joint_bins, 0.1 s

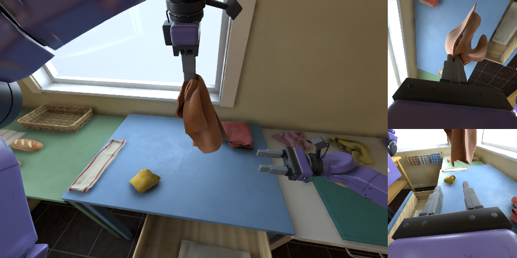R joints 109 79 60 113 163 64 -123, 450 -166 1063, 4 99 -11, 100 -3 10, 46. L joints 149 15 66 66 90 124 -84, 497 78 1313, 24 1 -97, -97 -7 -24, 4. Torso joints 728. Base. Head 9 41. Camera 133 13 1452, 74 11 -66, 15 -99 0

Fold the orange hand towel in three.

93 131 164 132 128 121 135 126 132 125 125 124 131 134 122 3 128 128 128 128 128 128
